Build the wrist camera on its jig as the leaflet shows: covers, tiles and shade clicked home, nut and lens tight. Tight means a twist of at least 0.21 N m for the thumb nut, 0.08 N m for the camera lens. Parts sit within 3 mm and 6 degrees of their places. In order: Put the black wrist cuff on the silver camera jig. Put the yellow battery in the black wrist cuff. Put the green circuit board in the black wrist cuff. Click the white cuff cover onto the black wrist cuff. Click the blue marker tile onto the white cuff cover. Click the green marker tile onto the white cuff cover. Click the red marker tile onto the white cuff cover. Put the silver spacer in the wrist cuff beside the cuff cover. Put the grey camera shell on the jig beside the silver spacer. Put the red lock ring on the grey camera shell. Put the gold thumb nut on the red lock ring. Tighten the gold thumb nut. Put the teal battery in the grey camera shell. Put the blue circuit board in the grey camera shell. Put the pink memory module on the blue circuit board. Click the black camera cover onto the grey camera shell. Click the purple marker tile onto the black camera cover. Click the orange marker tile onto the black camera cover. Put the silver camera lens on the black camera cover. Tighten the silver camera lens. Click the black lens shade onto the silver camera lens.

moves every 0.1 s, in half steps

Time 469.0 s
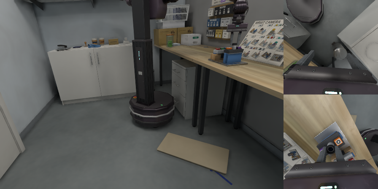C523 R653539531500600500407500537027e603443582 L499517817500600500422500563110e444415779

hold
R496498501498500501515
R496500501498500501510
R494498499
hold
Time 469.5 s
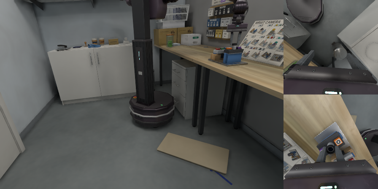C523 R653539531500600499407500537035e603443582 L499518817500600500422500563110e444415779

hold
hold
R500496500
R500484500
